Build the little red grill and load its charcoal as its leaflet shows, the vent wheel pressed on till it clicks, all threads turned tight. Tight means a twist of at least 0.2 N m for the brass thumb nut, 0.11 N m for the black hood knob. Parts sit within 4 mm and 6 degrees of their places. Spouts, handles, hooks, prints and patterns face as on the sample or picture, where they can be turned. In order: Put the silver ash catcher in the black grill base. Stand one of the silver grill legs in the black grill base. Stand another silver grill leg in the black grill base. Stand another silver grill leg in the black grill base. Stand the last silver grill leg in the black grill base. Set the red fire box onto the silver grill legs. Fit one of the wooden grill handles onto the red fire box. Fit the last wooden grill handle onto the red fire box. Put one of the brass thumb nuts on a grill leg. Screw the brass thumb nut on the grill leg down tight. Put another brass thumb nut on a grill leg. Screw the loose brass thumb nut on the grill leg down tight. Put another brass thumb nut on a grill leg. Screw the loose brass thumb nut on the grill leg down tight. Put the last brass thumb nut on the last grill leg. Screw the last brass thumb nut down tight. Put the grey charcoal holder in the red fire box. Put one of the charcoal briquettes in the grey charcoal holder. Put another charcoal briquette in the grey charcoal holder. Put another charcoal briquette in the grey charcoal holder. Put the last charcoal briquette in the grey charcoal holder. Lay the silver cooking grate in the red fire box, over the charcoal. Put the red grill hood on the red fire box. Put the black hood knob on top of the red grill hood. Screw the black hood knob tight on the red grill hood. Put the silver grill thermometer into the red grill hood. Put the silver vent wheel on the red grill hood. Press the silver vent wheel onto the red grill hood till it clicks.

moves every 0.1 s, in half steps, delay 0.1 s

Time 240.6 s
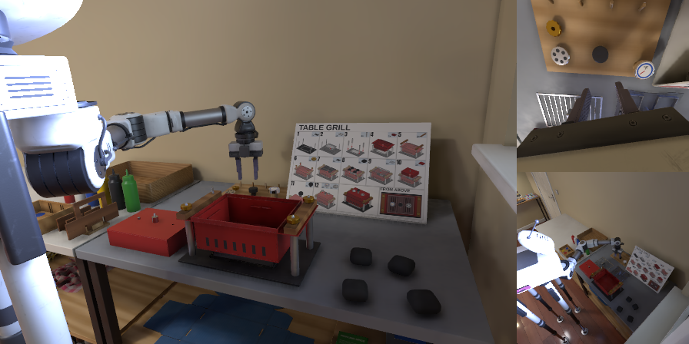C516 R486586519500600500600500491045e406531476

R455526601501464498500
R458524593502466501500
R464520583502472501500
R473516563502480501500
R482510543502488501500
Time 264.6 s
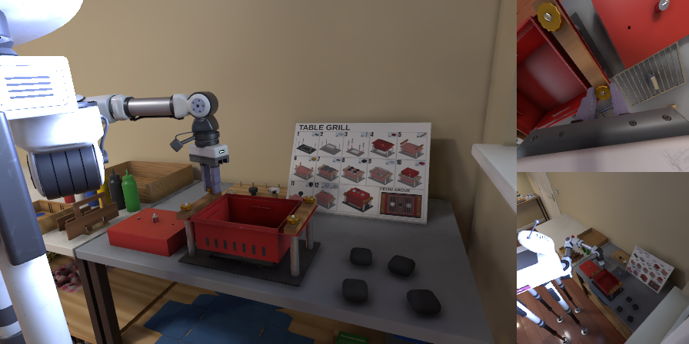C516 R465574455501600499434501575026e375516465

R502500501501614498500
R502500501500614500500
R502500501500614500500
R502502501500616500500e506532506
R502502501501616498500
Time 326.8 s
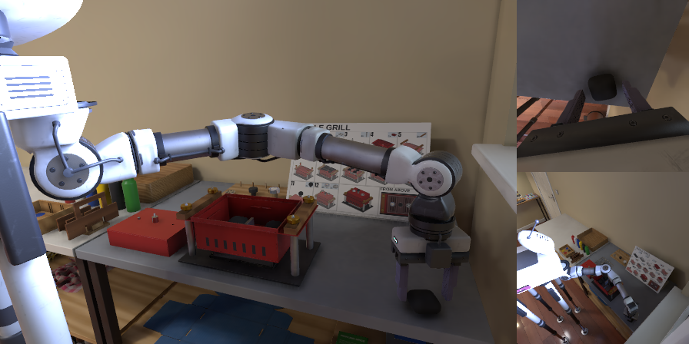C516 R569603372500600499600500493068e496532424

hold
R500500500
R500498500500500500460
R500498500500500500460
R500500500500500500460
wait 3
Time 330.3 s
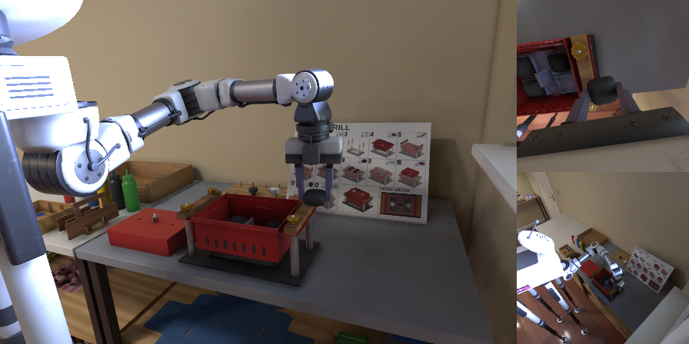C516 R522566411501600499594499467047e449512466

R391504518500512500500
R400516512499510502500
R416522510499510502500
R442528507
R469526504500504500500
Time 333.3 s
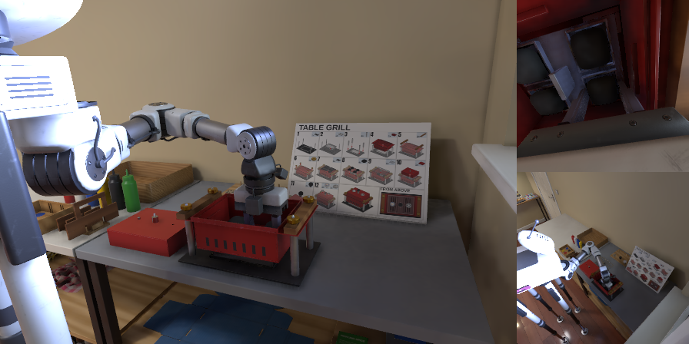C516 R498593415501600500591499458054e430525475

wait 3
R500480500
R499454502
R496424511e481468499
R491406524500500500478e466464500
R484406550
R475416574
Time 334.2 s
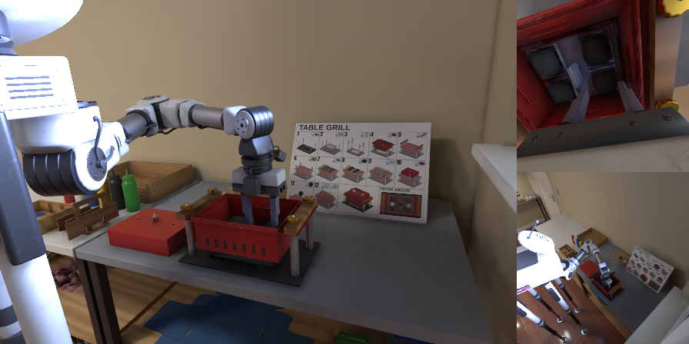C516 R497580417501600500591499458054e427520475

R470440595
R465462608499498502500
R463484614
R458498615
R451510610500500500500
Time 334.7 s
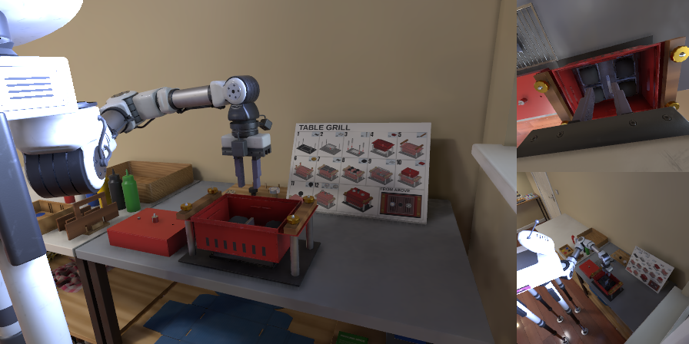C516 R490567440500600500591499458032e407517475

R444520607
R438530601
R435538596
R430544587
R426550581
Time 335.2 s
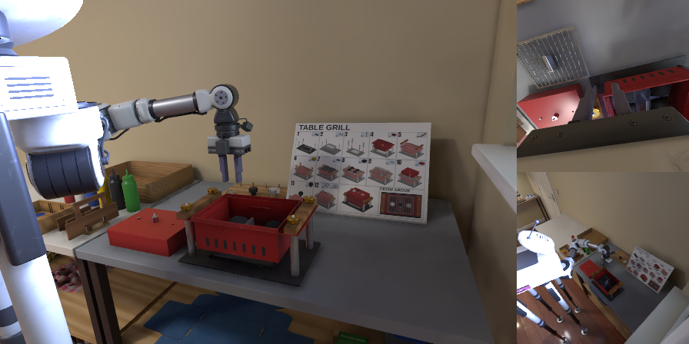C516 R475573469501600499591499458032e383526470

R423554578500498500500
R422558574
R425556564
R431552554
R447540540
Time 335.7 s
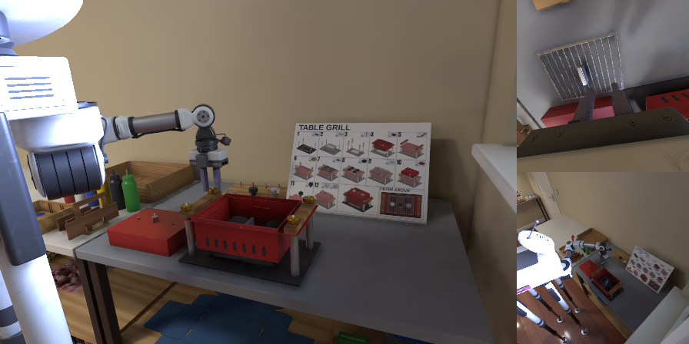C516 R458585486501600499591498459032e370532465

R464528527
R484514513
hold
hold
hold
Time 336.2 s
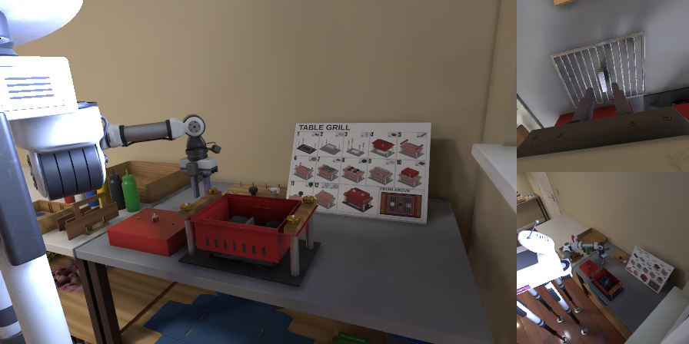C516 R450592492501600499591499459032e365535462

hold
R500516500
R500536500
R500554500
R500558500502500501500e503534499
R501550498
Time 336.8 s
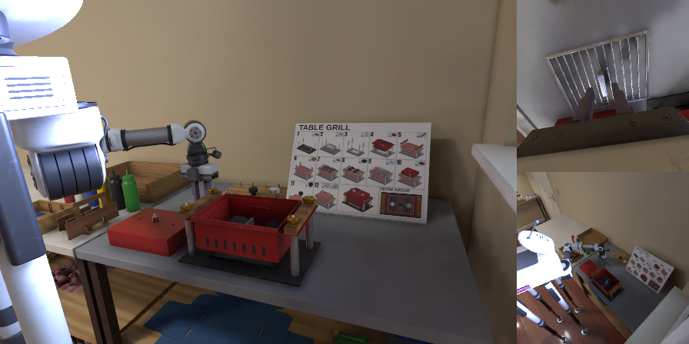C516 R450599492501600499591499459032e365540462

R501536498
R500516500500500500500
hold
R500500500
R500500500500500500468
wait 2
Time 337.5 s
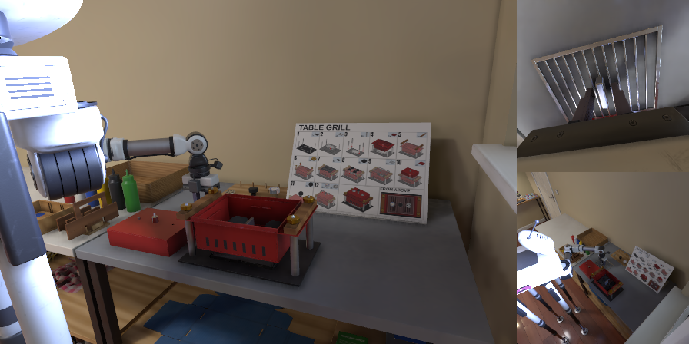C516 R450605492501600500591499459032e365543461

hold
hold
hold
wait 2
R500478500
R500454500
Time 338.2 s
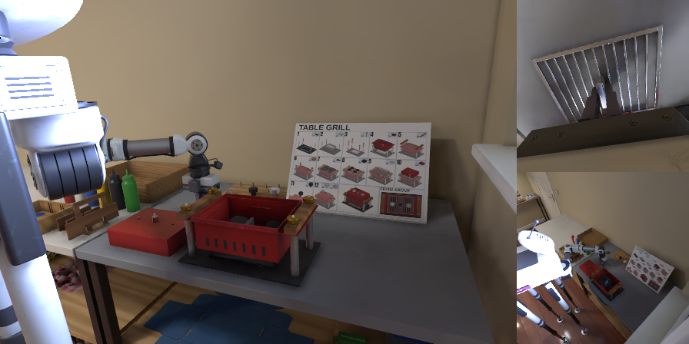C516 R450605492501600500591499459012e365543461

R500420500
R500396500
R500380500
R503376497e504442501
R510380484e511446504
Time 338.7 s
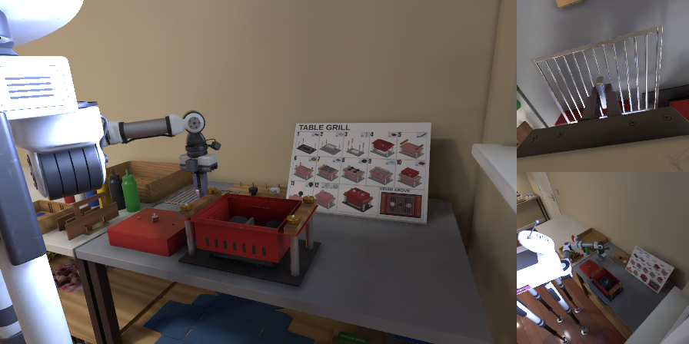C516 R450586492501600500591499459012e365532462

R520388469e515426501
R535404445e520410499
R548426426e527424501
R559452409e537452509
R563474402e543470516
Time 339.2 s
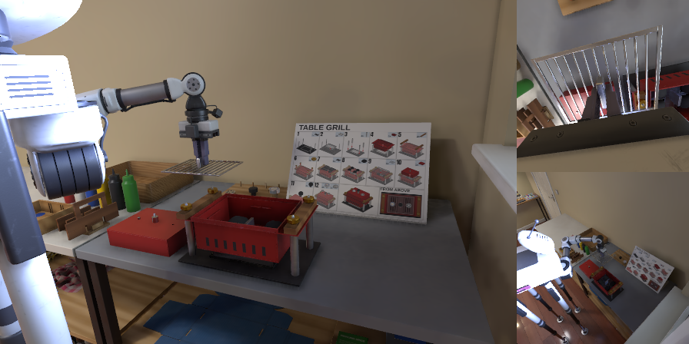C516 R458559480500600500591500459012e371512463

R565492398e550478520
R567502399e560478522
R567508397e568478523
R565510396e577494528
R565512398e588496528
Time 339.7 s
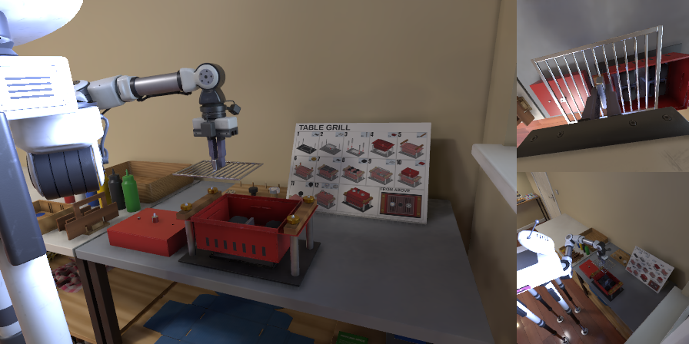C516 R474558454500600500591500459012e387507468

R564516400
R561522407
R554528417
R538530442
R521526467
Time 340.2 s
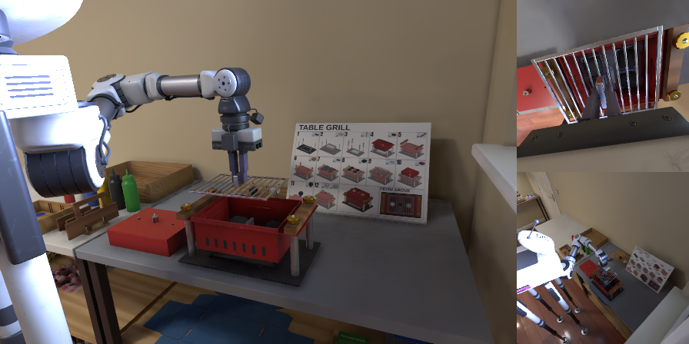C516 R487563433500600500591500459012e405505472

R507516488
hold
hold
R502498501
hold
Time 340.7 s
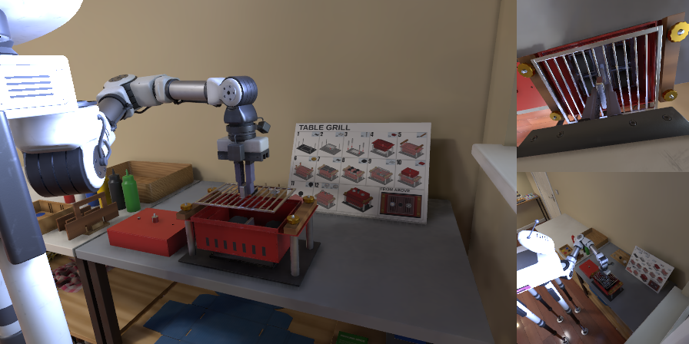C516 R489567428500600499591500459012e410506472

R500498500
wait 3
R501514498
R501528498
R501534498502500501500
R500528500
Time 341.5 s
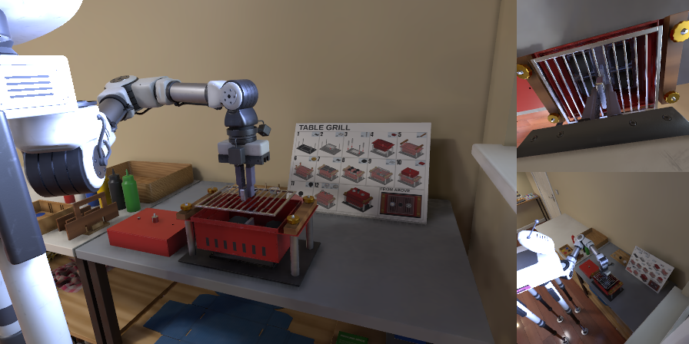C516 R489570428500600499591500459012e411507473

R498524499
R500520500
R500522500
R500524500
R500524500
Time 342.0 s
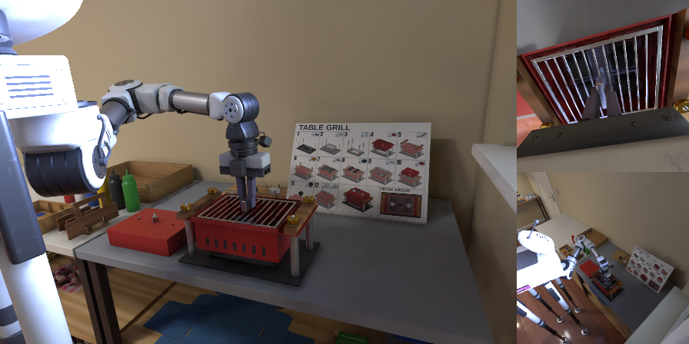C516 R489577428500600500591500459012e412510474

R500520500
hold
R498502499
hold
hold
R500500500500500500512
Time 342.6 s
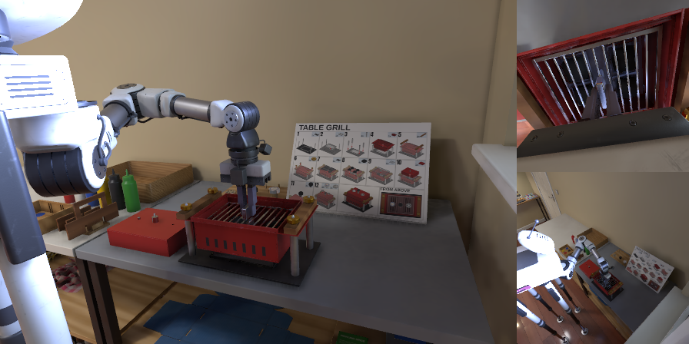C516 R489581428500600500591500459012e412512474

hold
hold
hold
hold
hold
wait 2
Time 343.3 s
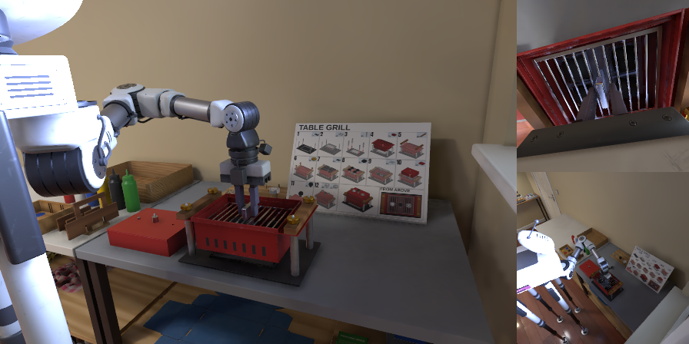C516 R489581428500600500591500459024e412512474

R500480500
R497458501
R479434510
R457424518
R429438532
R407464539500500500516
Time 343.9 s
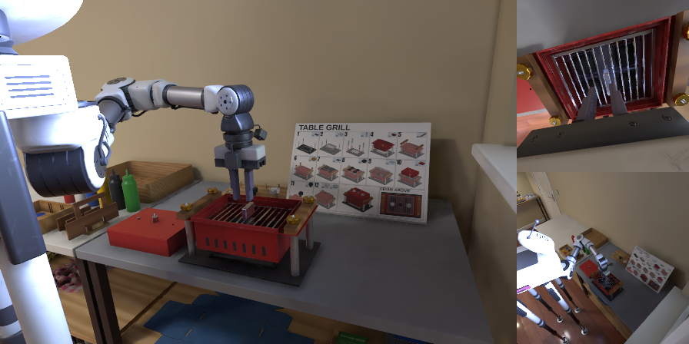C516 R486569430500600500591500459024e406507472

R394492546
R391506548
R391516548
R392522546
R392526546
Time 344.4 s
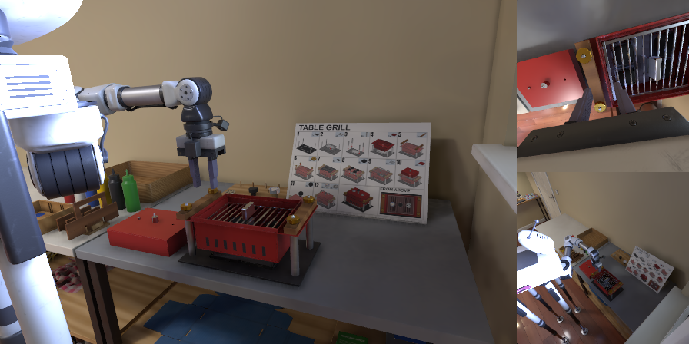C516 R461566441501600500591499459040e373513464

R392526546
R394528546499500502500
R396532545
R404536542
R417540536500500500500
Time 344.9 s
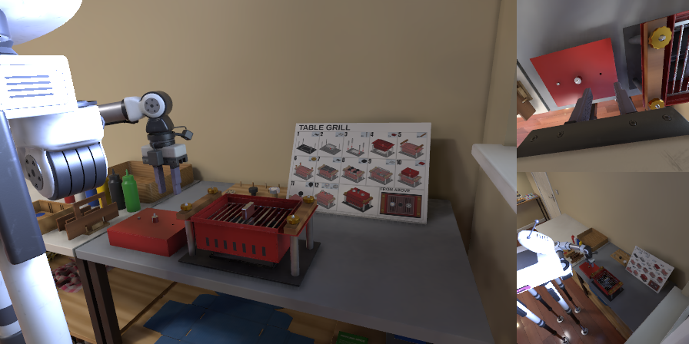C516 R434573453501600500591499459040e345526444

R442538526
R467532516
R487518506
hold
hold
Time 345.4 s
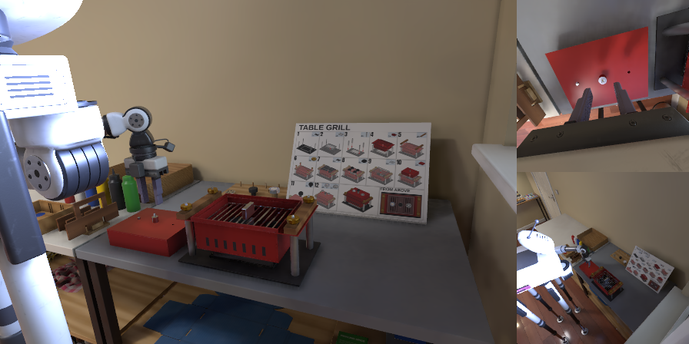C516 R422581458501600500591499459040e336534431

hold
hold
R502518501
R502536501
R503552499
R501556498
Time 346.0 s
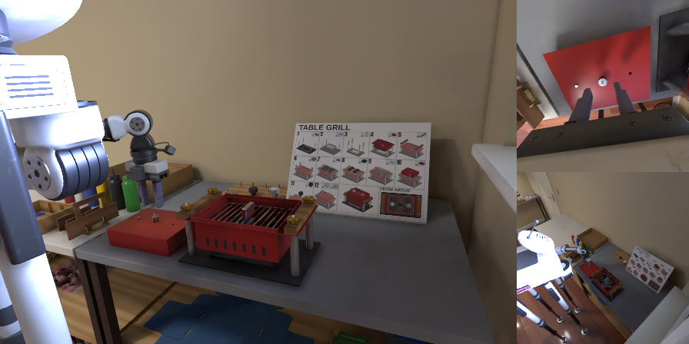C516 R422585458501600500591499459040e336535431

R500550500
R500534500
R500518500
hold
hold
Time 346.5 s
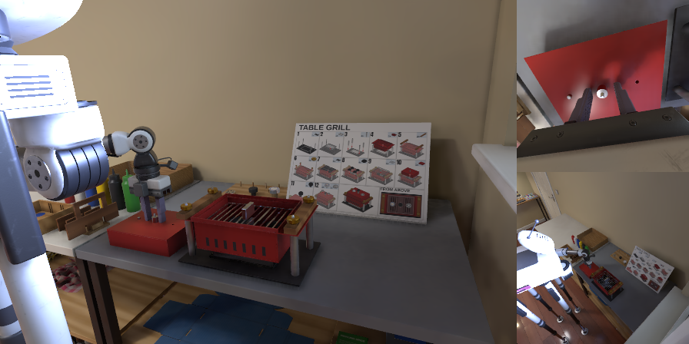C516 R422595458501600500591499459040e336540430

R500498500500500500460
hold
hold
hold
hold
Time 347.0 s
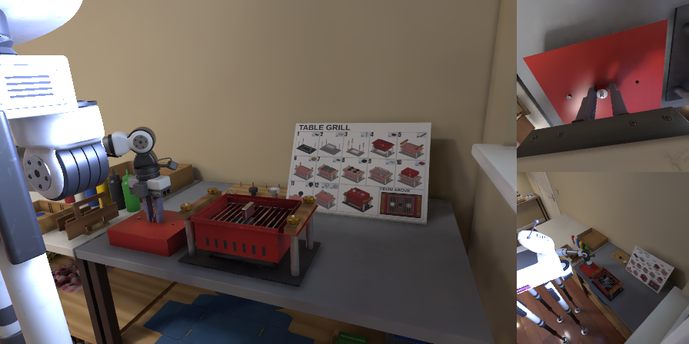C516 R422595458501600500591499459018e336540430

hold
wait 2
R500480500
R500456500
R500422500
R500396500
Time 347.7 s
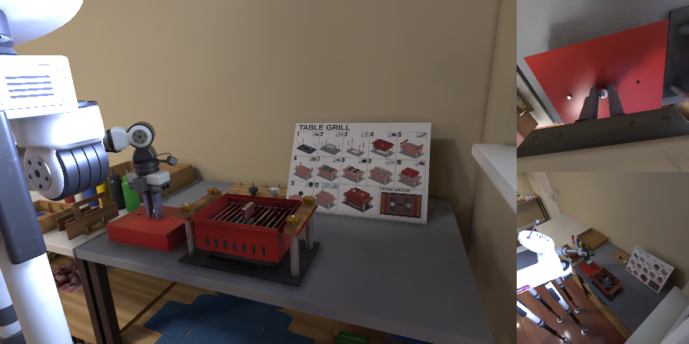C516 R422590458501600499591499459018e336538430

R501386503500496500500
R502390501500490500500e504420499
R503410499502478501500e506406489
R506426496502466501500e507416488
R513438494500460500500e512434496
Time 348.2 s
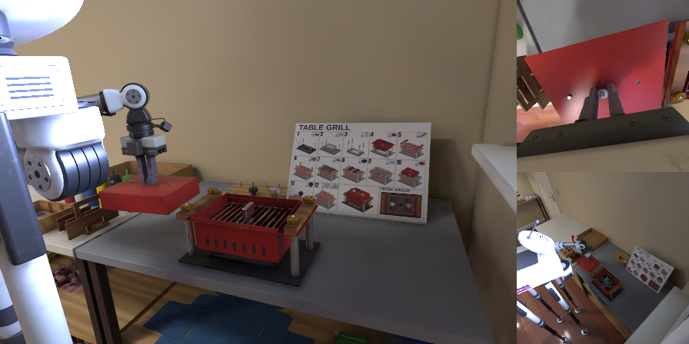C516 R422565458501600500595499469018e337521431

R522442493500460500500
R528446489500460500500
R533452484502460501500
R540458483500460500500e529460521
R547466481500462500500
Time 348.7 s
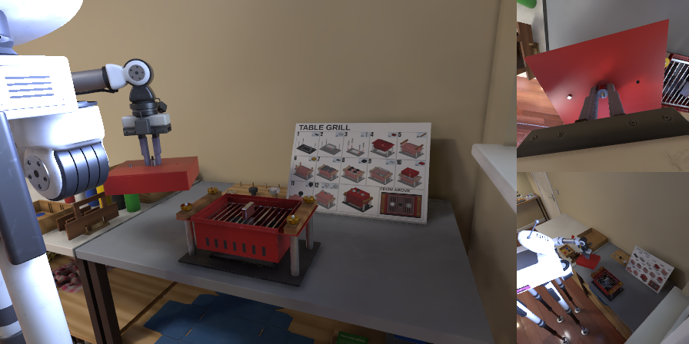C516 R428552455500600500600500505018e341505431

R550474480500462500500e537462528
R552478479503460499500e538464529
R553484477501460498500e542486543
R556488476500460500500e545502557
R556494476500460500500e550502556
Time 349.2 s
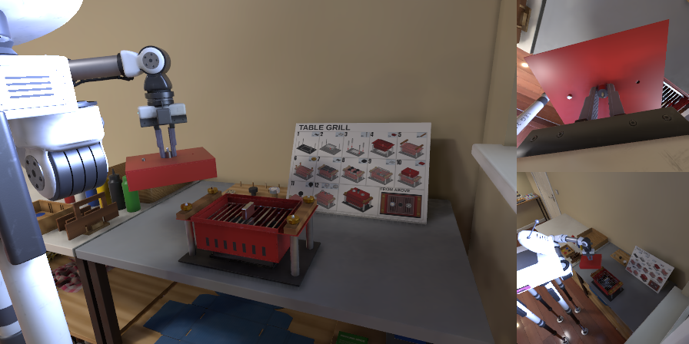C516 R443547449500600500591500542018e353497442

R556496476500460500500e552498551
R555500477500460500500e554504551
R555500477500460500500e561508554
R555502477501460498500e559504547
R556502476501460498500e561500542
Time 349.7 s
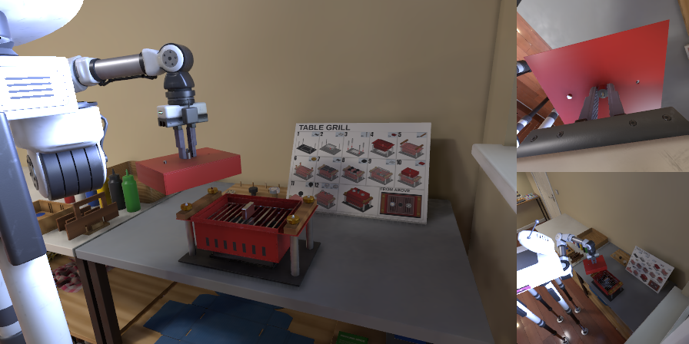C516 R456547443500600500570500571018e367498455

R556502474500460500500e562498540
R556502476498460499500e569506540
R556502476498460499500e570516542
R554504475501460498500e567508533
R554504475500462500500e566494522
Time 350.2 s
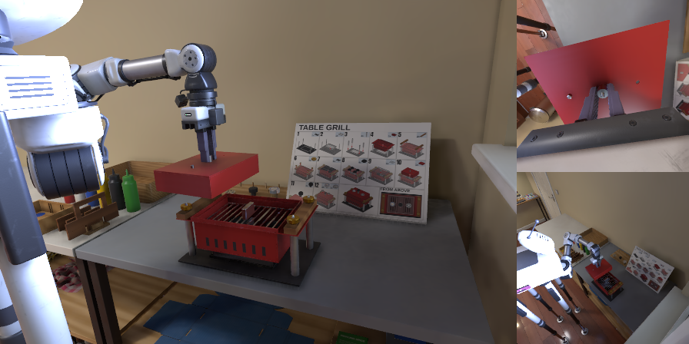C516 R469549438500600499544501590018e381499463

R555506477500460500500e566498522
R555506477500460500500e570506523
R553510477501460498500e570516523
R551512476501462498500e564510517
R549516477501462498500e561512514
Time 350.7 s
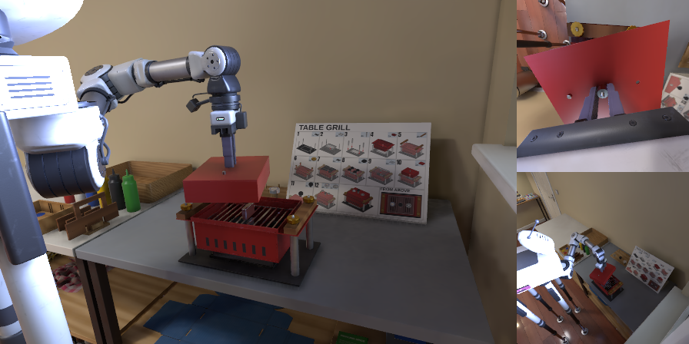C516 R484552431500600500507500600018e402500469

R538522482500470500500e550520514
R526524488498472499500e535520510
R512514496498454499500e511496500
R503502499500428500500e504500501
R500496500500412500500
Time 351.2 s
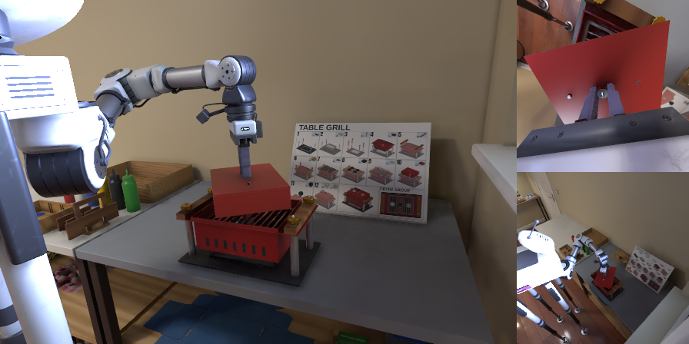C516 R490557428500600499475501597018e409502471

R500496500500410500500e500502500
R500496500500412500500e500500500
R498496499500416500500
R500496500500436500500e498496499
R498496499500460500500e504518506
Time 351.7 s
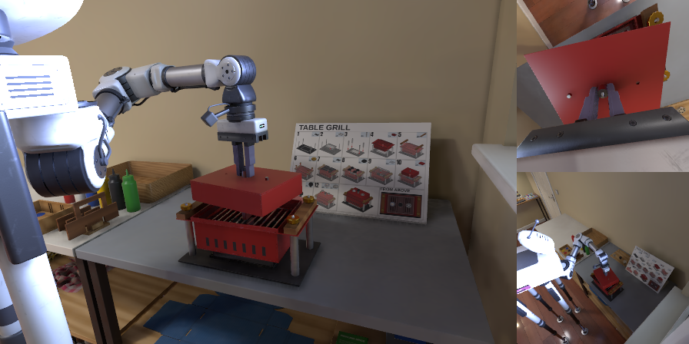C516 R489557428500600499413501549018e409501470

R501496498500482500500
hold
hold
R500496500500500500500
hold
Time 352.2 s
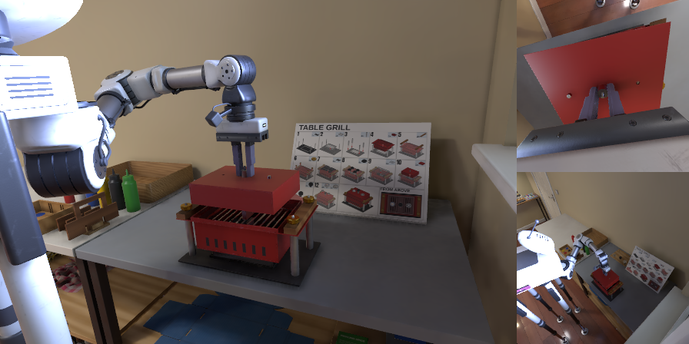C516 R490556428500600499409501542018e410503471

hold
hold
R498516499500496500500
R498534499500492500500
R498538499e500518506
R500528500501496498500e502518505
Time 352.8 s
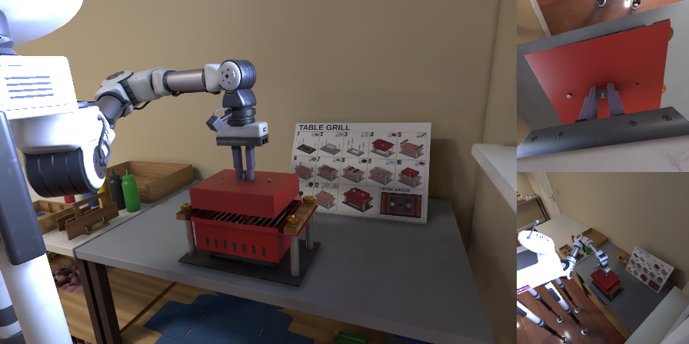C516 R489560428500600499408501539018e410504472

R500522500
R500518500
hold
hold
R500498500500500500500
